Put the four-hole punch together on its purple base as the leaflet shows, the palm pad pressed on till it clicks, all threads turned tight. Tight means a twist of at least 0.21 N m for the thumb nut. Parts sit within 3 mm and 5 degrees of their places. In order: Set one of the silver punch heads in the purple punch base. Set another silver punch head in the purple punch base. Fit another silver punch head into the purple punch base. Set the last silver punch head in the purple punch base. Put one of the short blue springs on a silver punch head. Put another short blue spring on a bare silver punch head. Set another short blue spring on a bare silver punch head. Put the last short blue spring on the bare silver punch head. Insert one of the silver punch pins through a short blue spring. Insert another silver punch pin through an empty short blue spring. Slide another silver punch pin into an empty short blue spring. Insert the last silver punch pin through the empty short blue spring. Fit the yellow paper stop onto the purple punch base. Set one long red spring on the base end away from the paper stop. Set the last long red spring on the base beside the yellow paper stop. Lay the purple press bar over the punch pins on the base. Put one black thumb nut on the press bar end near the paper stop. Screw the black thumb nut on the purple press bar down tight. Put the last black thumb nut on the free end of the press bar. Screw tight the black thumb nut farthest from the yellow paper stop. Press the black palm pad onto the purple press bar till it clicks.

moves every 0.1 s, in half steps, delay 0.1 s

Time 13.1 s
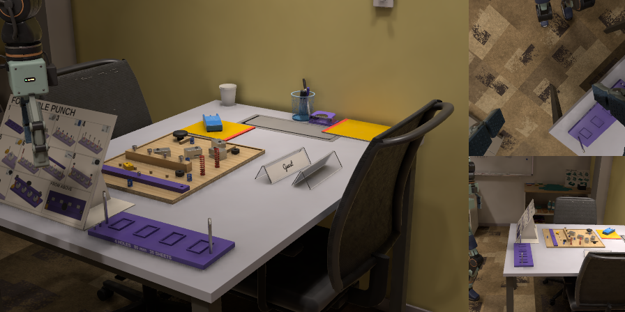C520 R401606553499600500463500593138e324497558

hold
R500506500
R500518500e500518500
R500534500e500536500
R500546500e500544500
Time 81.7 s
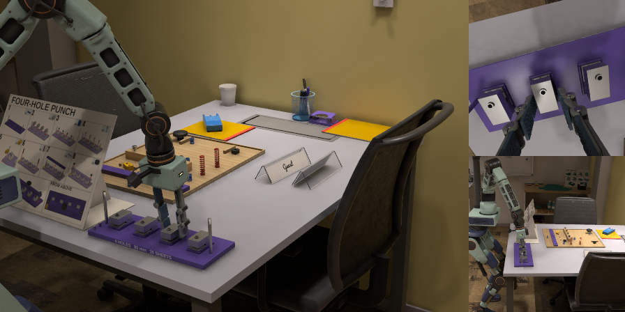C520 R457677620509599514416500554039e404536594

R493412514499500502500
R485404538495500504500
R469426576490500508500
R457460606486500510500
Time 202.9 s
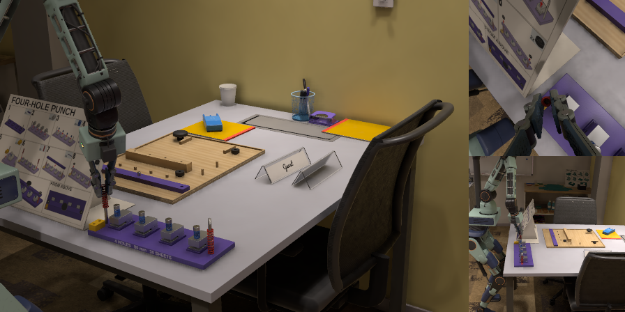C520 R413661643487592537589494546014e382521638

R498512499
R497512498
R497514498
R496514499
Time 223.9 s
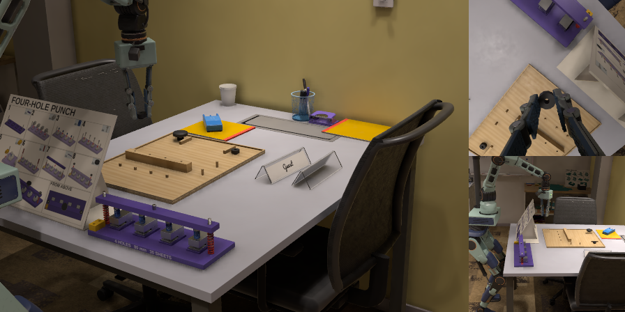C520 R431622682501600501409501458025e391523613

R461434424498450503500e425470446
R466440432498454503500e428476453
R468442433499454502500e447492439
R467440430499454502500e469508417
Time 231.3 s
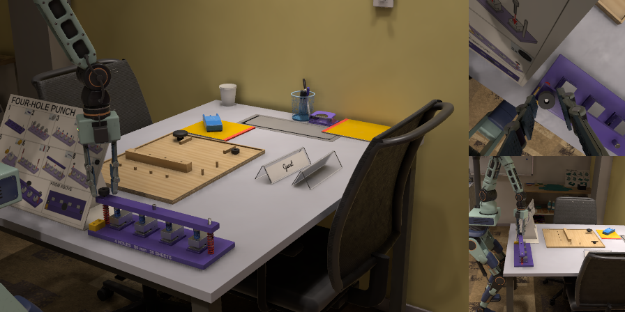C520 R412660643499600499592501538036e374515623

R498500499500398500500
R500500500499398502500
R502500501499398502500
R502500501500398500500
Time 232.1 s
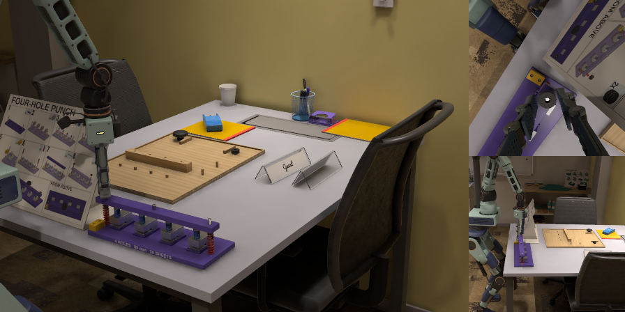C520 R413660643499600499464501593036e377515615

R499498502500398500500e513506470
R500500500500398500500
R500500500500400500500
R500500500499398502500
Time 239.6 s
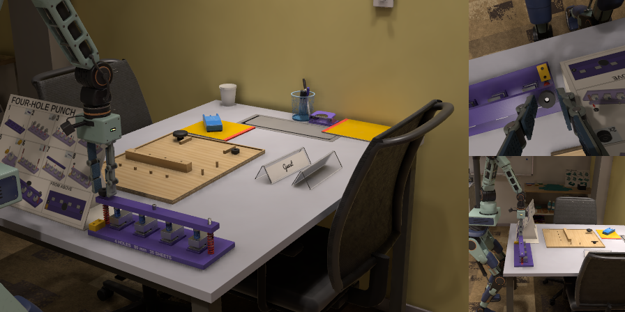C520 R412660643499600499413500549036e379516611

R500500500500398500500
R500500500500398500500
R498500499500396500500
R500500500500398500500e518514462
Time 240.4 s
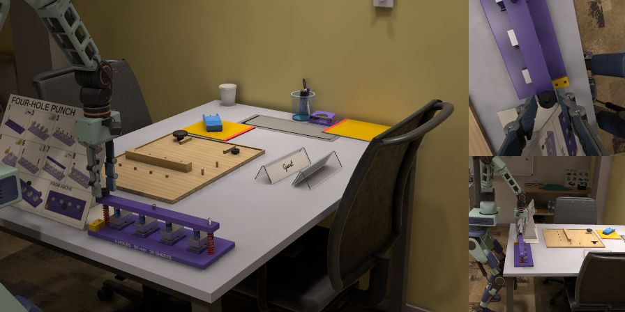C520 R412660643499600499450499413036e385521596

R500500500500398500500
R500500500500428500500e517522463
R500500500500470500500
hold
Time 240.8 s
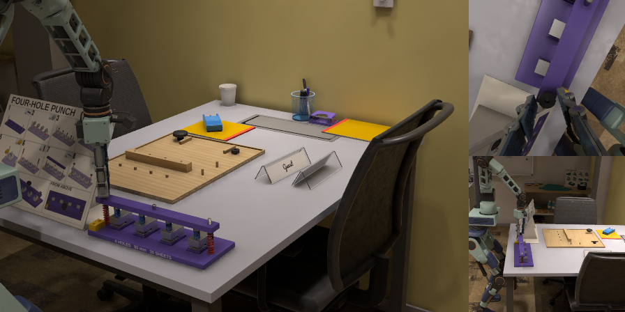C520 R413660643499600499510499400036e389526588

hold
R500500500500502500481
hold
hold
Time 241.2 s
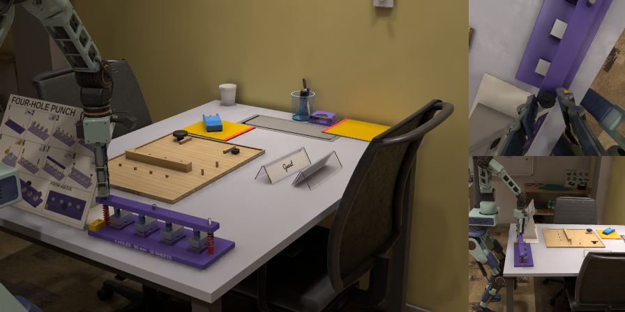C520 R412660643499600499510499401030e390527587

hold
R500500500500512500500
R500500500500552500500
R500500500500588500500
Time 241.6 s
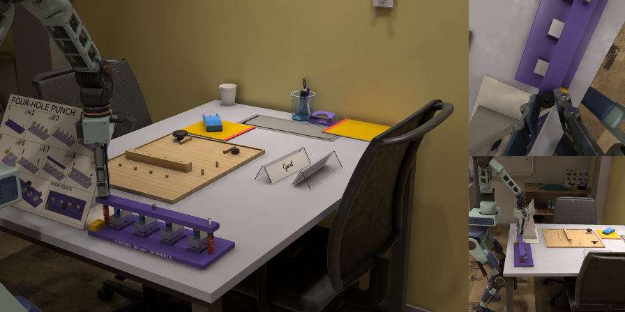C520 R412660643499600499501499400025e389527588

R500502500500602500500
R500502500498602499500
R500502500498604499500
R500502500498604499500e483484537
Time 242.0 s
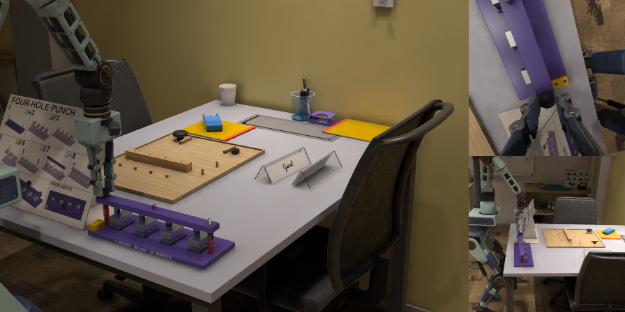C520 R412660643499600499432499427025e385521597

R500502500500604500500
R500502500500602500500
R500502500498602499500
R500502500498604499500
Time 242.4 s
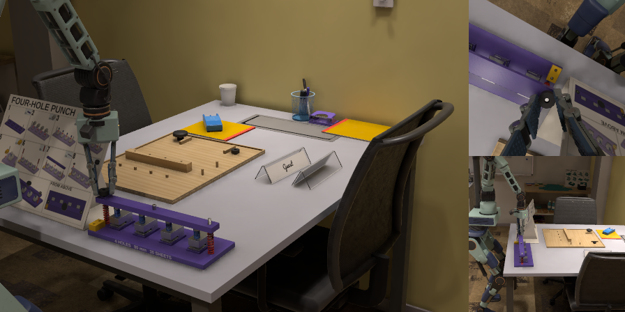C520 R412660643499600499400499497025e381518604

R500502500498602499500
R500502500498602499500
R500502500498604499500e495496523
R500502500500604500500
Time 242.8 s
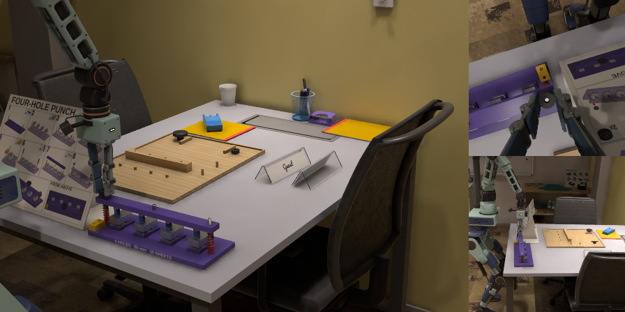C520 R412660643499600499427500568025e378516612

R501502498500602500500
R501502498498602499500
R501502498498604499500
R501502498498606499500
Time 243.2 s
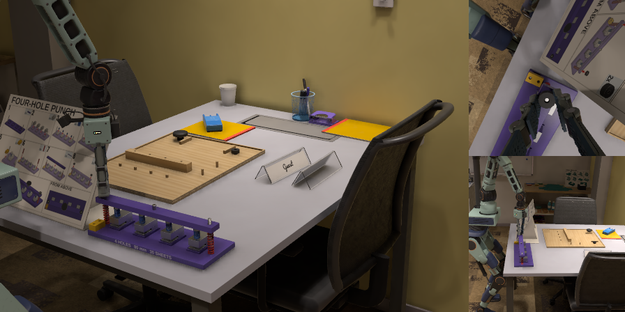C520 R412660643499600499496501600025e376515616

R501502498498602499500
R501502498498604499500
R501502498498604499500e497500515
R501502498500602500500
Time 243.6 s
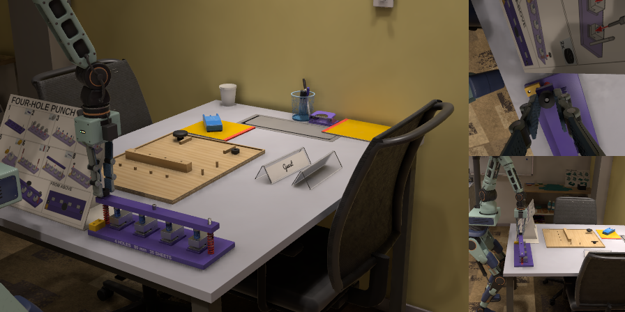C520 R412660643499600499568501573025e374514621

R501502498500602500500
R501502498498592499500
R501502498498552499500
hold
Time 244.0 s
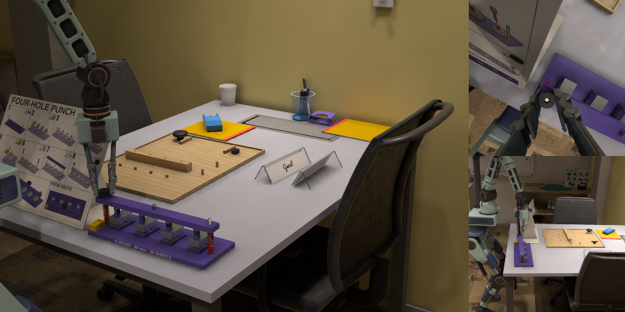C520 R412660643499600499599501513025e373514624

hold
R501502498500498500511
hold
hold
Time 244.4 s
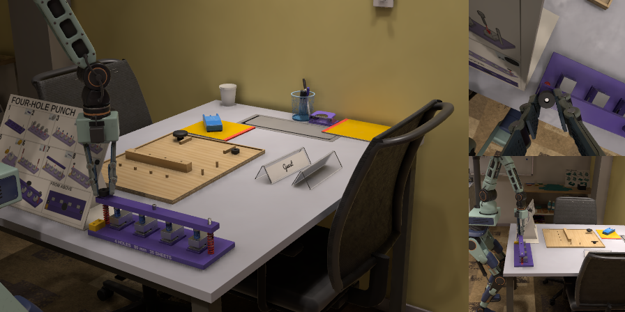C520 R412660643499600499599501510029e373514625

hold
R498500499
R498500499500468500500
R500500500500426500500
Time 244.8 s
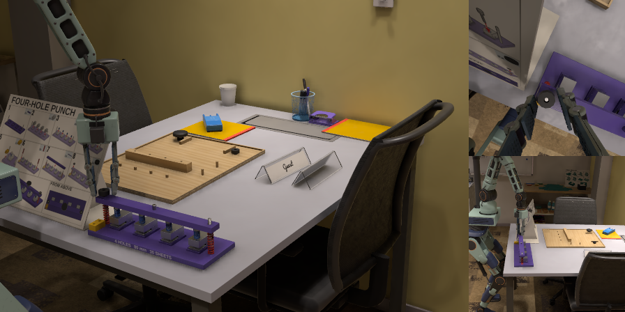C520 R412660643499600499599501514036e373514625

R500500500500404500500
R500500500500398500500
R500500500499396502500
R500500500499396502500e511504476
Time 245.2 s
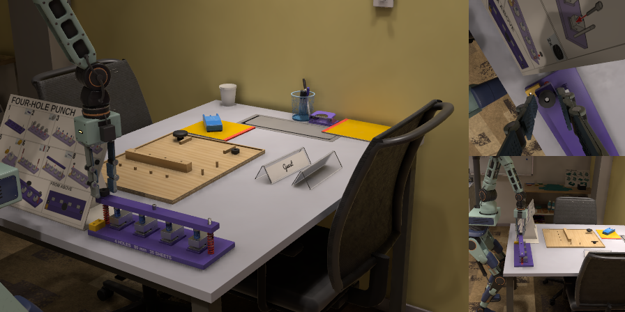C520 R412660643500600499566501575036e374514622

R502500501502396501500
R500500500502398501500
R500500500500398500500
R500500500500396500500
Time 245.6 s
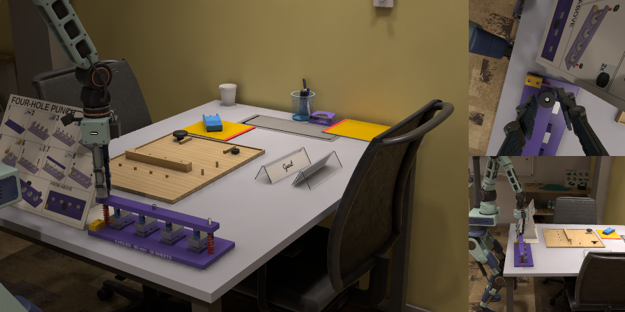C520 R412660643499600499493501600036e376515617

R500500500500398500500
R500500500500398500500
R500500500499398502500e514506471
R500500500499398502500
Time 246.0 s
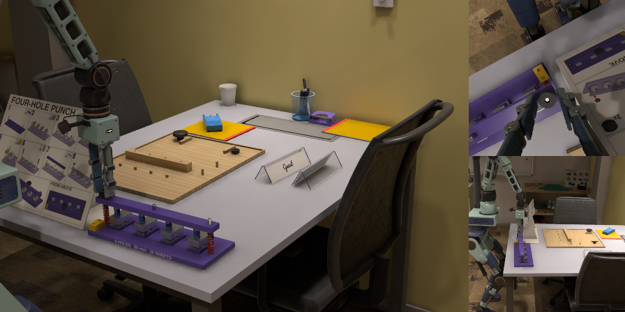C520 R412660643500600499425501566036e377516613

R502500501502398501500
R499500502502396501500
R500500500500398500500
R500500500500398500500
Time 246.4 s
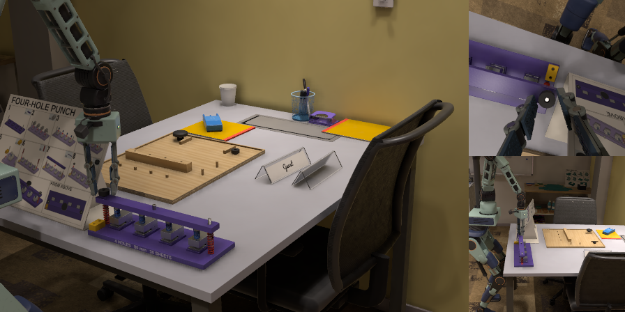C520 R412660643499600499400499494036e381517606

R500502500500398500500e519516460
R500500500500398500500
R500500500500398500500
R499500502502396501500
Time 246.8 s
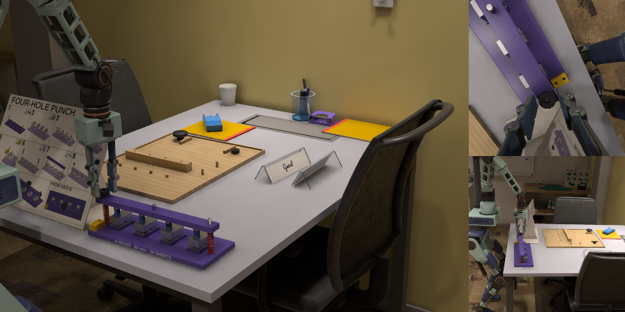C520 R412660643500600498433499425036e384520599

R500500500502398501500
R501500498500400500500
R500500500500428500500
R500500500500470500500
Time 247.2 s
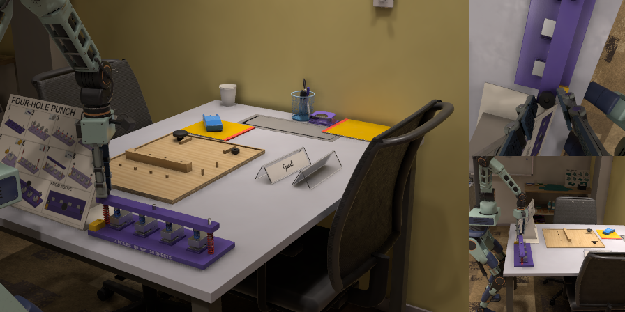C520 R412660643499600499502499400036e388525590

R500500500
R499500502500500500500
R500500500500500500481
hold
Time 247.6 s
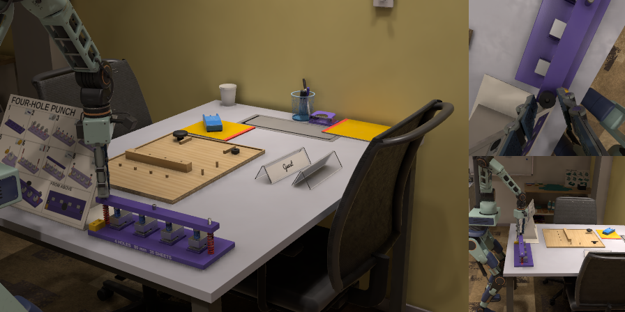C520 R412660643499600499509499400036e389526588

hold
hold
R500500500500502500500
R500502500500532500500e497494508
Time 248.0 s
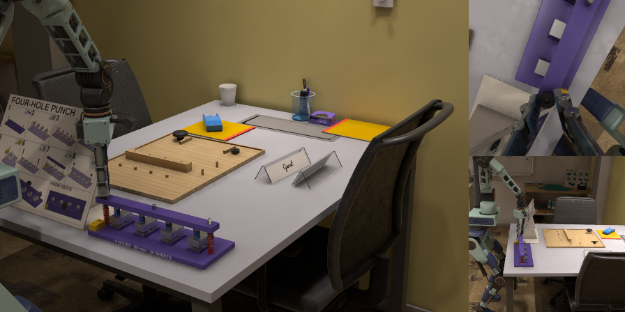C520 R413660643499600499509499400025e389526588

R500502500500574500500
R500502500500596500500
R499502502500604500500
R499502502498602499500
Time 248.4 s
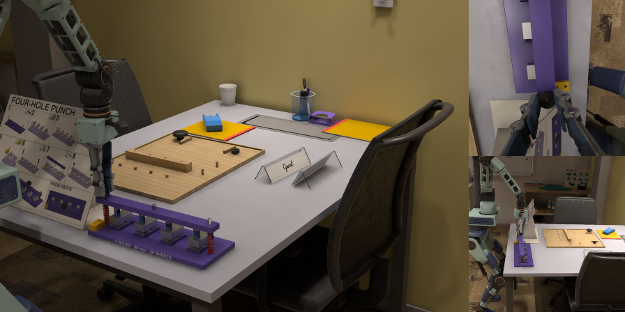C520 R413660643499600499454499411025e387523593

R499502502498602499500e485482541
R499502502500604500500
R500502500500602500500
R500502500500602500500
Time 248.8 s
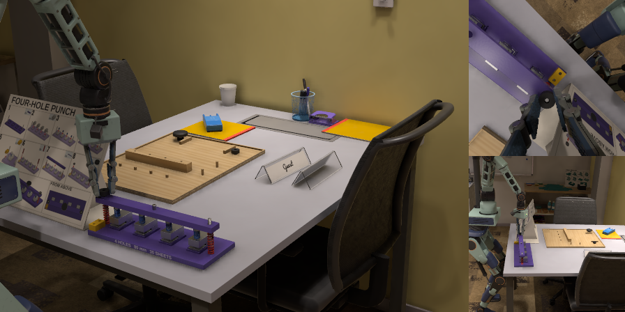C520 R412660643499600499405499469025e383519602

R500502500500602500500
R502502501498602499500
R502502501498604499500
R502502501500602500500e493496522
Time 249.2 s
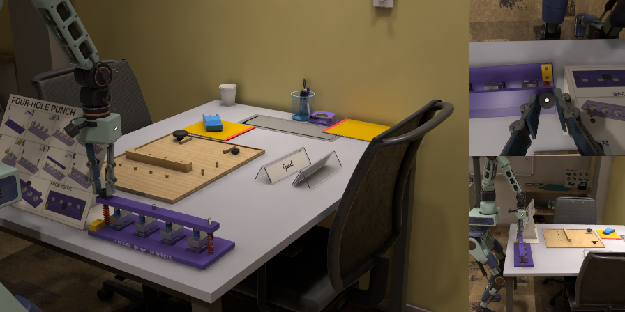C520 R412660643499600499411500545025e379516610

R502502501500602500500
R502502501498602499500
R503502499498602499500
R503502499498604499500
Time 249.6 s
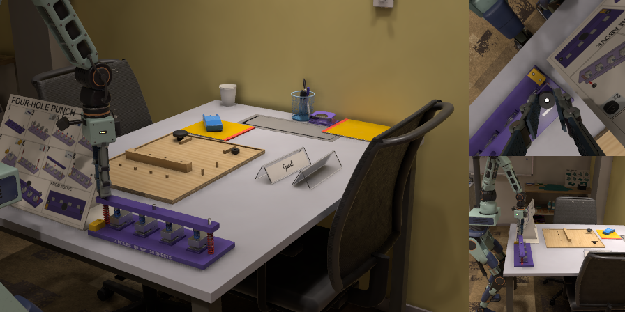C520 R412660643499600499468501595025e377515615

R503502499498604499500
R501502498498604499500e495500516
R501502498498602499490
R502502497498604499500
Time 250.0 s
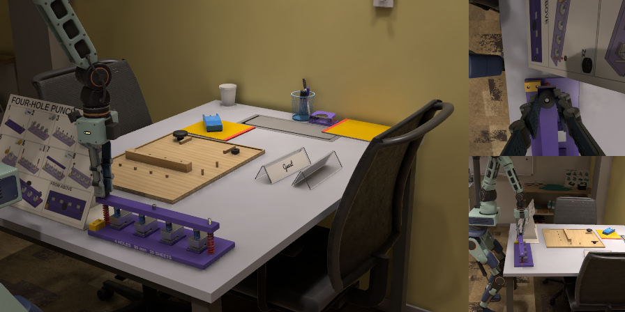C520 R412660643499600499544501590025e375515619

R502502497498604499500
R502502497498602499500
R502502497498602499500
R502502497498572499500
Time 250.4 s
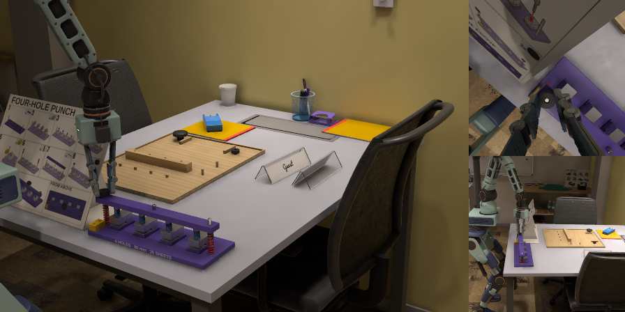C520 R412660643499600500595501532025e374515623

R502502497498530499500
hold
hold
R500500500500500500500
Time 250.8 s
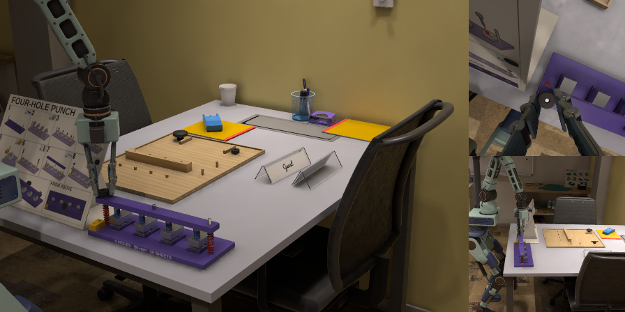C520 R412660643499600500600501509025e373514625

hold
hold
hold
R500500500500498500511
hold
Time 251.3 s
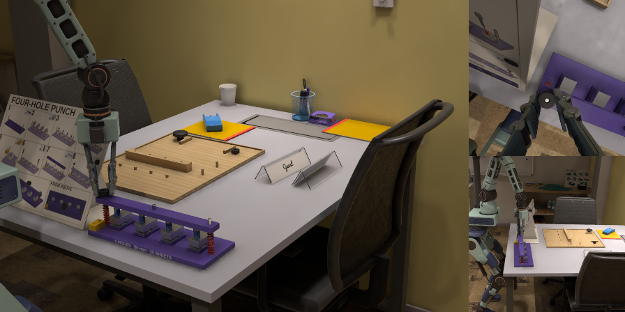C520 R412660643499600500600501509025e373514625

hold
hold
R500500500500492500500
R501502498498456499500
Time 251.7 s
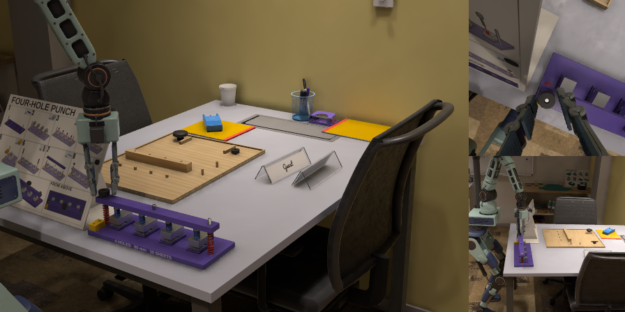C520 R412660643499600500599501510036e373514625

R501502496498418499500
R499502497500400500500
R500500500499398502500
R500500500499398502500
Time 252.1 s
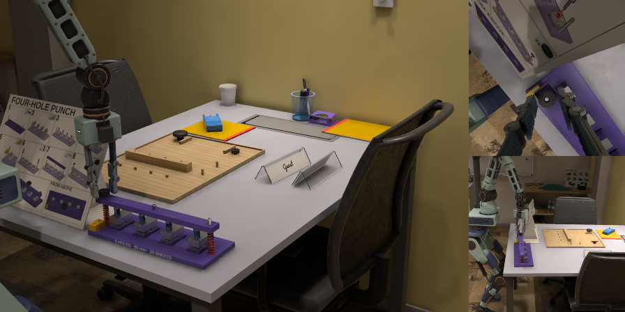C520 R412660643500600499576501566036e374515623

R500500500502398501500
R500500500502398501500
R500500500500398500500e511504476
R500500500500398500500
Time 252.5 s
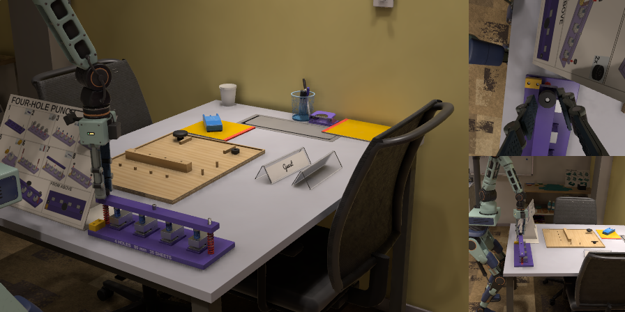C520 R412660643499600499508501600036e375515620

R500500500500398500500
R499500502499398502500
R499500502499398502500
R502500501502398501500
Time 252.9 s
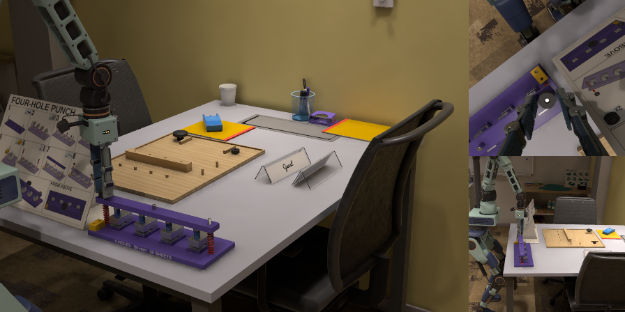C520 R412660643499600498436501577036e377516615

R500500500502398501500
R500500500500400500500e514508468
R500500500500398500500
R500500500500396500500
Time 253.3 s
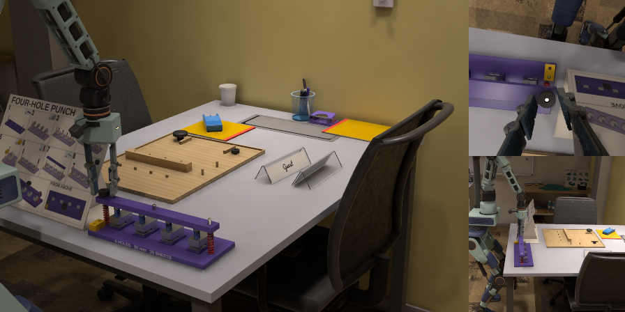C520 R412660643500600499400500510036e380517609

R500500500500398500500
R500500500500398500500
R500500500502398501500
R500500500502400501500
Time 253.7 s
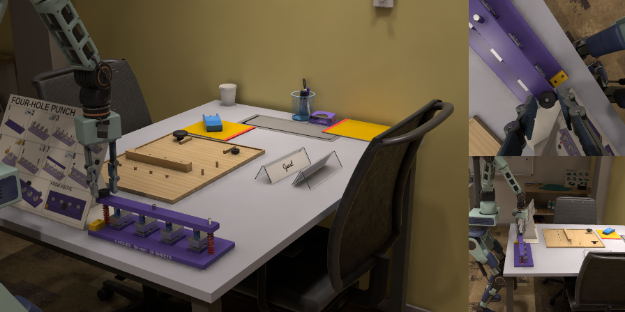C520 R412660643500600499422499437036e383519602

R500500500500398500500e521522457
R500500500500398500500
R500500500500406500500
R500500500500440500500
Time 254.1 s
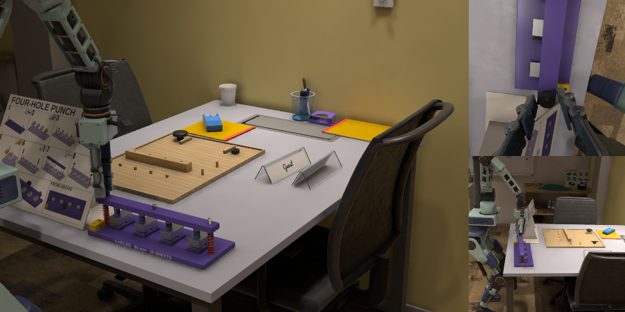C520 R412660643499600499488499401036e387523593

hold
R500502500500498500500
hold
R500500500500500500481
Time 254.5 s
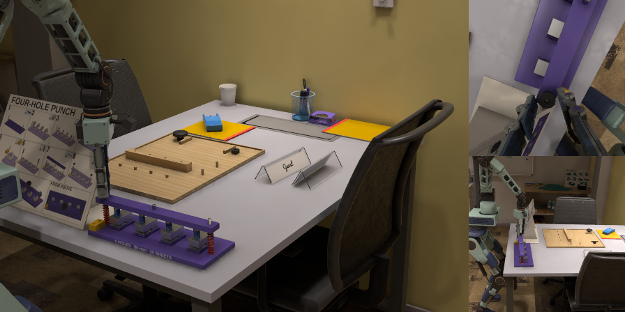C520 R412661643499600499506499400036e389525590

hold
hold
hold
R500500500500508500500
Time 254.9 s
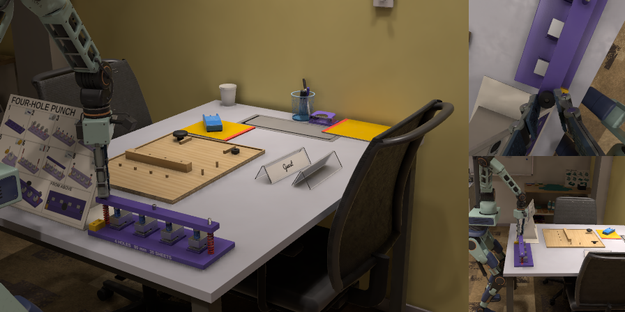C520 R412660643499600499506499400026e389525590

R500500500500544500500
R500500500500582500500
R500500500500600500500
R500500500498602499500
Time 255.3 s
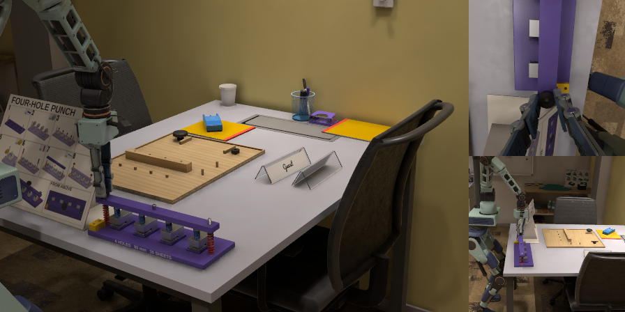C520 R412660643499600499465499406025e387523594

R500500500498604499500e483484539
R500500500498604499500
R500500500500604500500
R500502500500604500500
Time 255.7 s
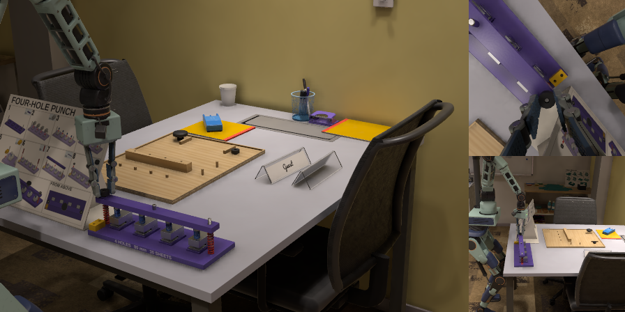C520 R412660643499600499409499458025e383519602

R500502500498602499500
R500502500498602499500
R500502500500602500500
R500502500500602500500e493496522
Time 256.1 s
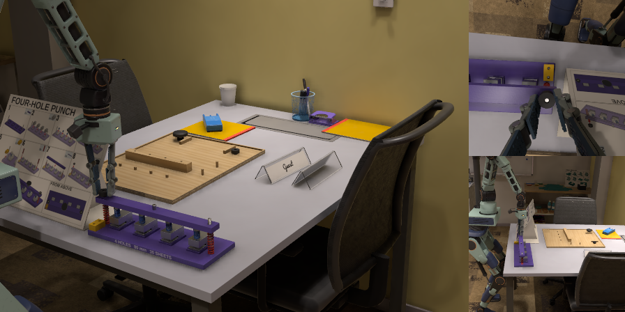C520 R412660643499600499406500534025e379517610

R500502500498604499500
R500502500498602499500
R501502498500604500500
R501502498500602500500
